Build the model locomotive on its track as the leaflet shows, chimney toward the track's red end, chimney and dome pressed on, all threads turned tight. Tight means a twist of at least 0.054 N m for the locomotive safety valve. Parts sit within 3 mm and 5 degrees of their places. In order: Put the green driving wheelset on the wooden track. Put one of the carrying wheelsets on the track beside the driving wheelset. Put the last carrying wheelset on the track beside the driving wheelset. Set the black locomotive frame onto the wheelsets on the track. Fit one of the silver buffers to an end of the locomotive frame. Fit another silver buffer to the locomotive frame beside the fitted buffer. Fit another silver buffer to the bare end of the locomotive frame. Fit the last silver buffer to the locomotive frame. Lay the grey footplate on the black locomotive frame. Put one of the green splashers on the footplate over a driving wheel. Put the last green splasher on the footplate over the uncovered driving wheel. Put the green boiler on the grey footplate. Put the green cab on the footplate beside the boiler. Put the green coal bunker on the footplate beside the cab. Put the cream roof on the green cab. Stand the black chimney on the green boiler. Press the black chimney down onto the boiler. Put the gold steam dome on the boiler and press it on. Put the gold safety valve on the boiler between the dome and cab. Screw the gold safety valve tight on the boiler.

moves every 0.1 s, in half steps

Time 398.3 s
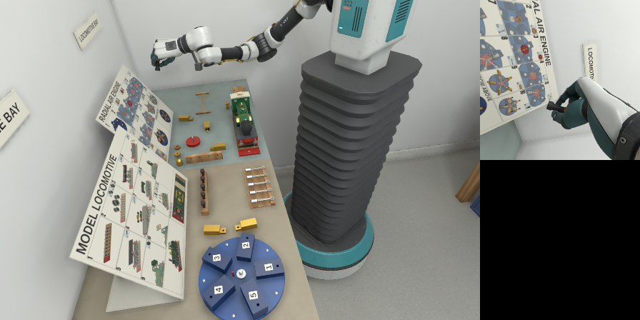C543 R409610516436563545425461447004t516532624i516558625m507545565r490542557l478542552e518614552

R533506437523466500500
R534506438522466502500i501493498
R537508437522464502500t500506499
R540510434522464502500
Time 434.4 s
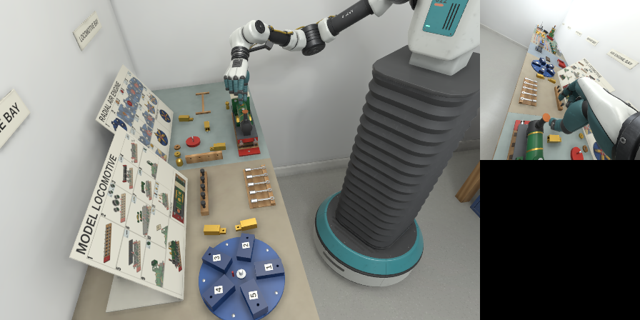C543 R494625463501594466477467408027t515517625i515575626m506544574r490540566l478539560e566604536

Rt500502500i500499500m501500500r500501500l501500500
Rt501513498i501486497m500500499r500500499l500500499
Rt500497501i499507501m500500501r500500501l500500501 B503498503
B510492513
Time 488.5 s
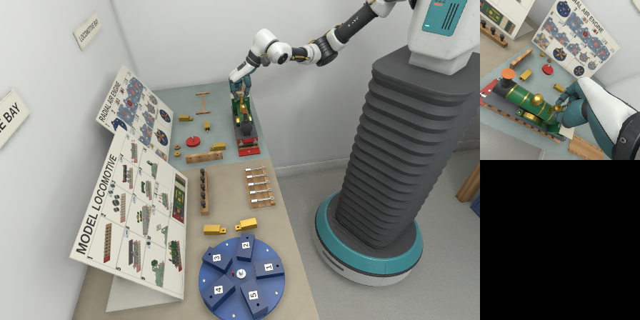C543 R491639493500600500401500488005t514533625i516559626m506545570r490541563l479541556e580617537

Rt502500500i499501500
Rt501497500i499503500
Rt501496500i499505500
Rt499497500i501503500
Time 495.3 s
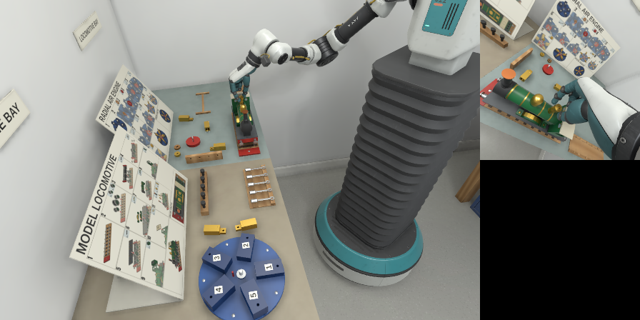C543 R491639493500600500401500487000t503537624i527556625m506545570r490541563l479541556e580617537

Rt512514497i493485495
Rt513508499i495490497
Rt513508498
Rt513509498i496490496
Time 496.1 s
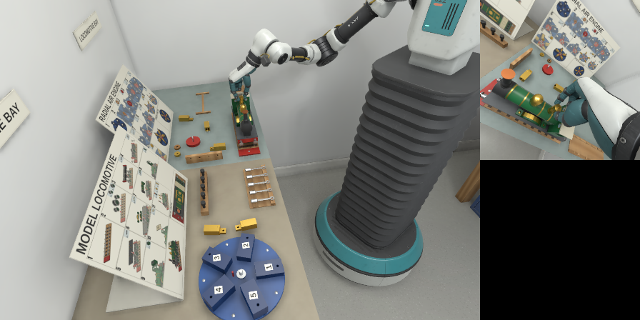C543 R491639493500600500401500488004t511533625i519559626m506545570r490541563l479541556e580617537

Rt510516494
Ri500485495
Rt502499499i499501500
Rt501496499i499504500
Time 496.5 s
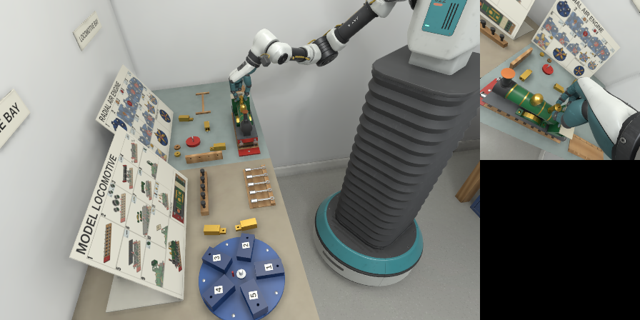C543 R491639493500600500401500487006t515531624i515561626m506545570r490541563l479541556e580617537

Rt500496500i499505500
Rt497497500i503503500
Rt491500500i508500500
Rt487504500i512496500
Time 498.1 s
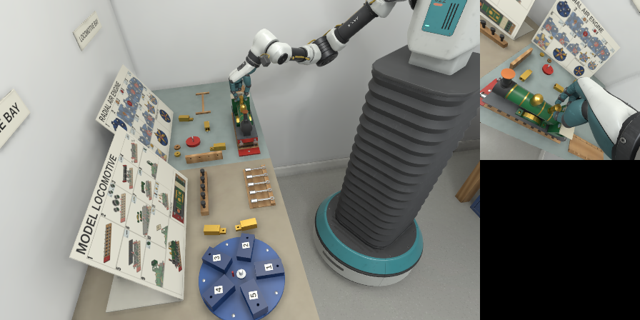C543 R491639493500600500401500488004t513532625i518559626m506545570r490541563l479541556e580617537

Rt508517494i500485495
Rt503500500i498501500
Rt502497500i498504500
Rt501496500i498505500
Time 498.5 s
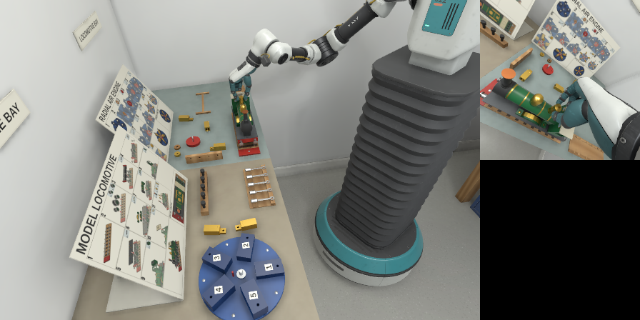C543 R491639493500600500401500487008t515530625i516562626m506545570r490541563l479541556e580617537

Rt499497500i501503500
Rt493499500i506501500
Rt488503500i511497500
Rt487506500i512494500
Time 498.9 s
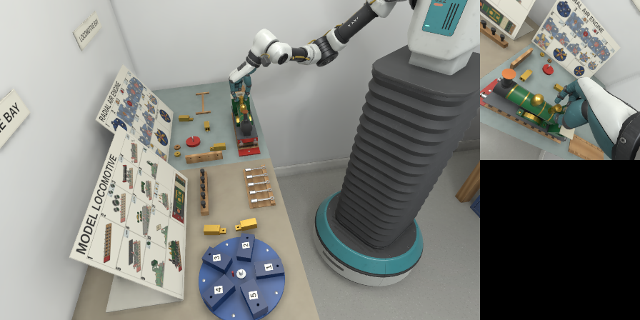C543 R491639493500600500401500487009t507530625i523562626m506545570r490541563l479541556e580617537

Rt492508499i507493499
Rt501510499i500491498
Rt509513498i494487496
Rt512514497i493486495
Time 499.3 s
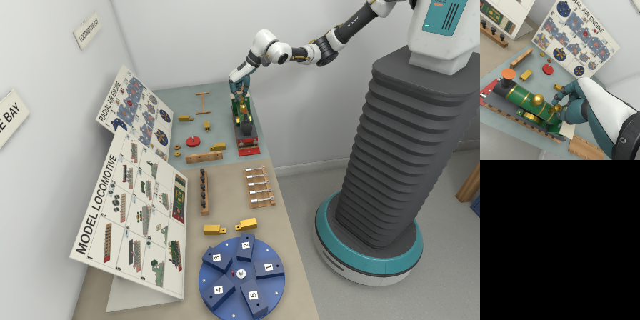C543 R491639493500600500401500488000t504538624i526555625m506545570r490541563l479541556e580617537

Rt513509499i495490497
Rt513509498
Ri496490496
Rt513511497i496489495
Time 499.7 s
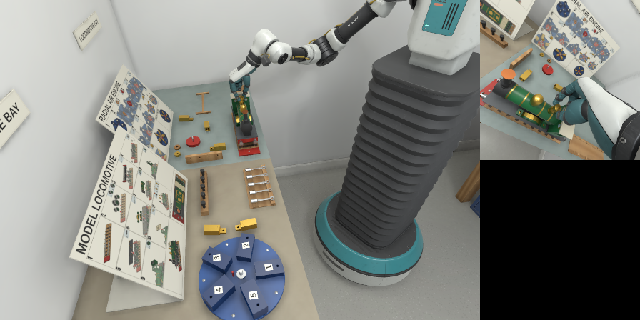C543 R491639493500600500401500487001t506535625i523557626m506545570r490541563l479541556e580617537

Rt512512495i495488494
Rt513514495
Ri497486494
Rt510516495i499486495
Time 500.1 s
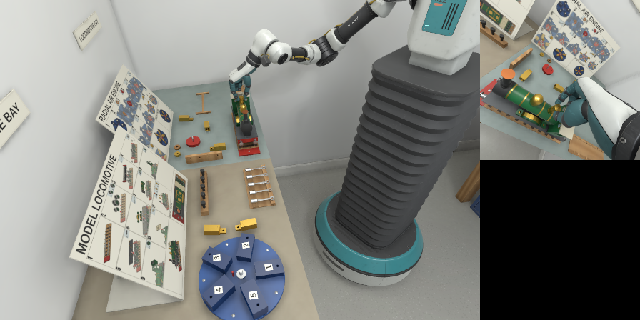C543 R491639493500600500401500488004t513533625i518559626m506545570r490541563l479541556e580617537

Rt508517494
Rt503499499i498502500
Rt502496499i498505500
Rt500495500
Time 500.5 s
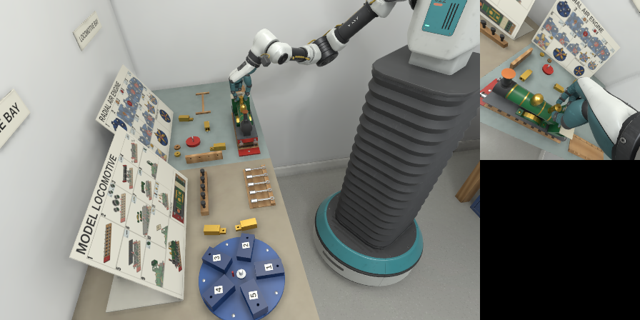C543 R491639493500600500401500487008t516530624i515562626m506545570r490541563l479541556e580617537

Rt495497500i503503500
Rt489501500i509499500
Rt487505500i513495500
Rt490508500i510493500
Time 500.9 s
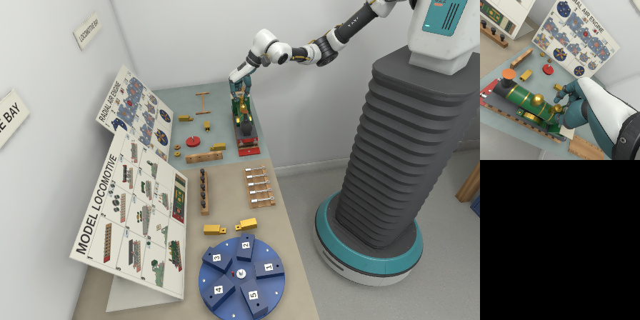C543 R491639493500600500401500487007t504531624i526561626m506545570r490541563l479541556e580617537

Rt498509500i503492499
Rt507512499i496488497
Rt512514498i493485495
Rt513509499i495490497
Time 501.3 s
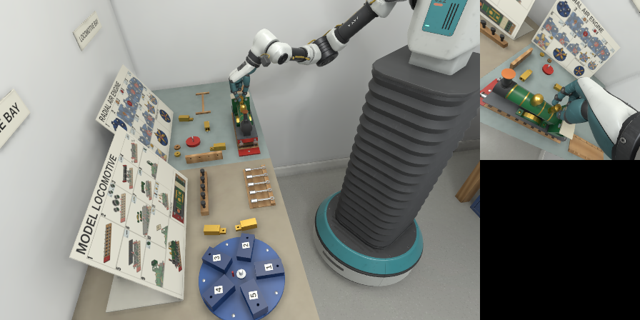C543 R491639493500600500401500488000t505537625i526555626m506545570r490541563l479541556e580617537

Rt512509498i495490496
Rt512509497
Rt512511497i495489495
Rt512512496
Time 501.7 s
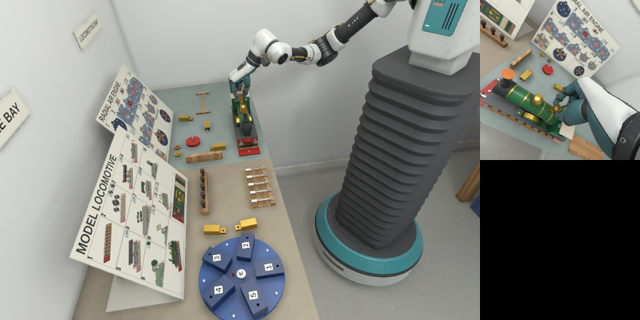C543 R491639493500600500401500487001t507534625i523557626m506545570r490541563l479541556e580617537

Rt512514495i495488494
hold
Rt511516494
Ri500485495
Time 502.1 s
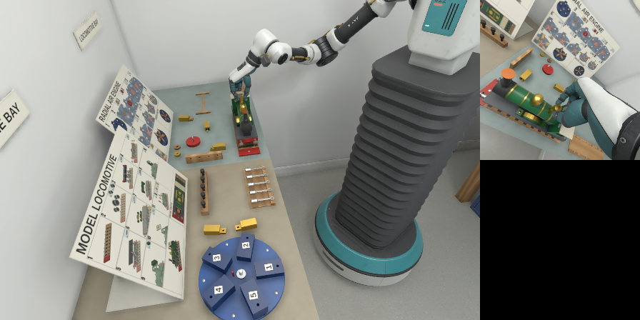C543 R491639493500600500401500488004t514533625i517559626m506545570r490541563l479541556e580617537

Rt503500499i498501500
Rt502497500i499504500
Rt501496500i499505500
Rt498497500i502503500
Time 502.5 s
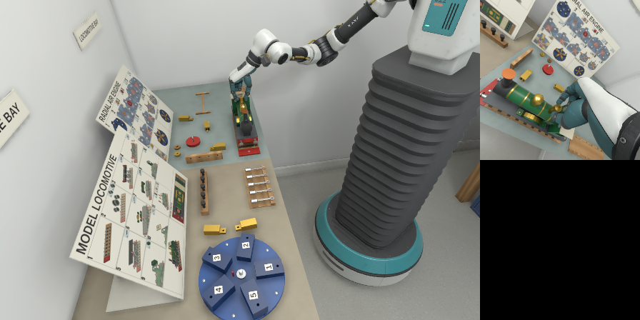C543 R491639493500600500401500487010t516529625i516563626m506545570r490541563l479541556e580617537

Rt492499500i507501500
Rt487503500i511496500
Rt487506500i511494500
Rt494508499i506493499
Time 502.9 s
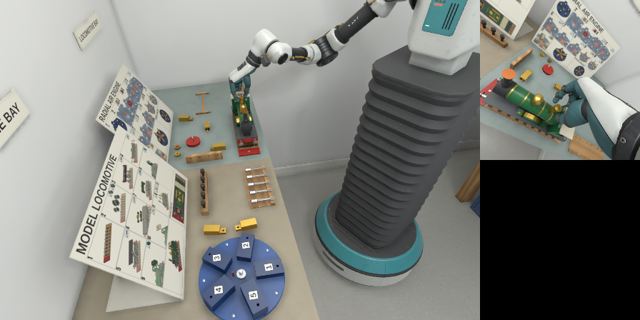C543 R491639493500600500401500487005t502532625i527560626m506545570r490541563l479541556e580617537

Rt503511499i499490498
Rt511514498i494486496
Rt511514497i493486495
Rt512509499i495490497
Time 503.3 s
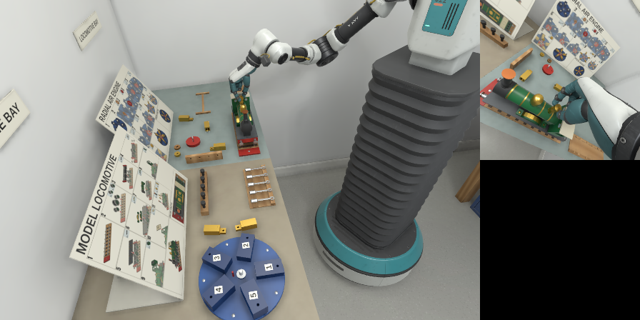C543 R491639493500600500401500487000t504538624i525555626m506545570r490541563l479541556e580617537

Rt512509498i495490496
Rt513510497
Rt513511496i496489494
Rt513513495i496488494
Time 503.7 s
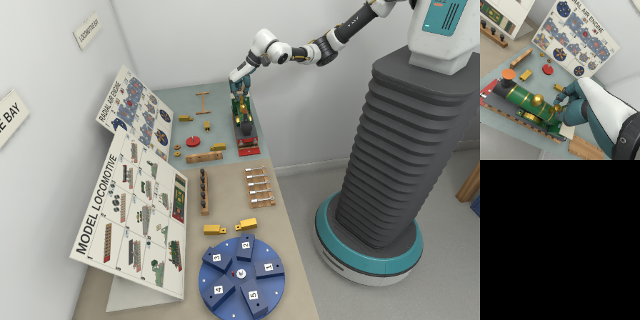C543 R491639493500600500401500487002t507534624i522557626m506545570r490541563l479541556e580617537

hold
Rt512515495i497486495
hold
Ri500485495
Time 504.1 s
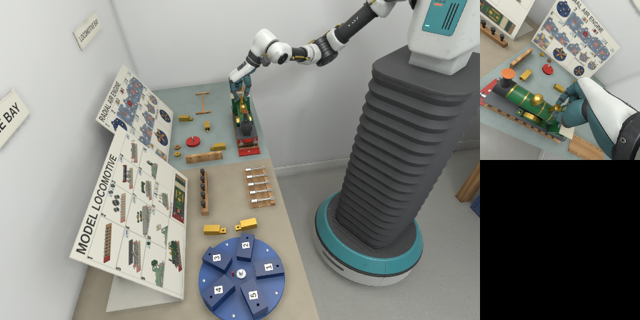C543 R491639493500600500401500488005t515532625i516560626m506545570r490541563l479541556e580617537

Rt501498500i499503500
Rt500495500i499505500
Rt499496500i500505500
Rt494498500i505502500
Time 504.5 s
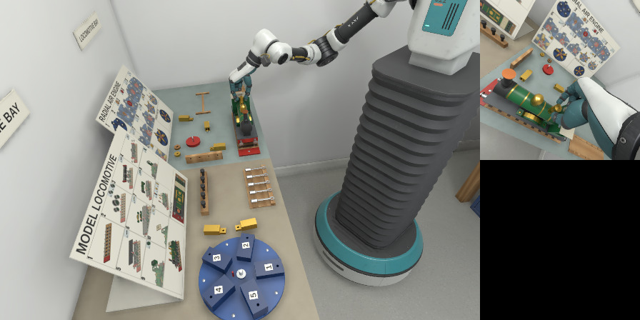C543 R491639493500600500401500487011t515529625i515564626m506545570r490541563l479541556e580617537

Rt489502500i510498500
Rt486506500i512495500
Rt491507499i509493499
Rt500510499i502491499
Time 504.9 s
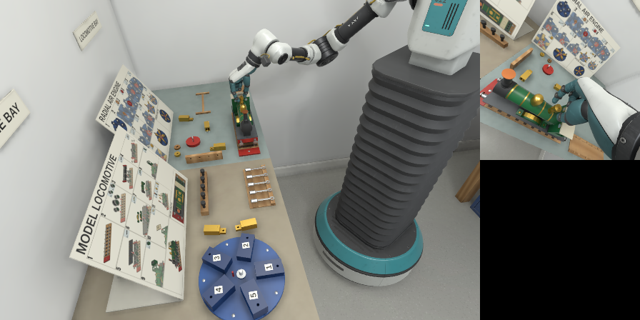C543 R491639493500600500401500487003t501534625i528558626m506545570r490541563l479541556e580617537

Rt508513498i495487497
Rt512514497i493485495
Rt513509499i495490496
hold
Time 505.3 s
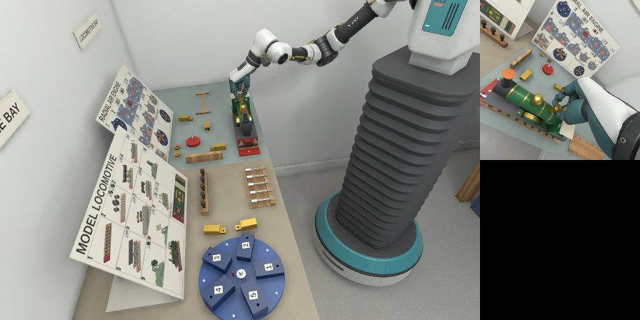C543 R491639493500600500401500488000t505537624i526555626m506545570r490541563l479541556e580617537

Rt513509498i495490496
Rt513511497i495489495
Rt513512496i495488495
Rt512513495i496487494
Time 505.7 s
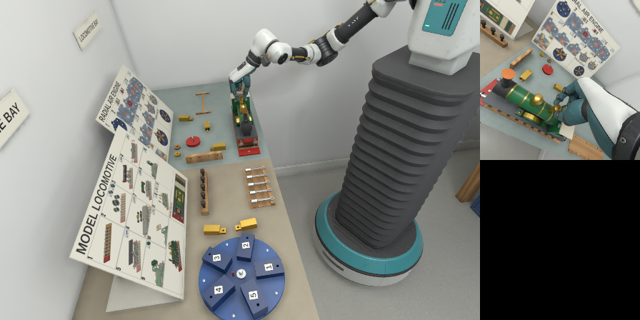C543 R491639493500600500401500488002t509534625i522558626m506545570r490541563l479541556e580617537

Rt511515494i496486494
hold
hold
Rt502499500i498502500
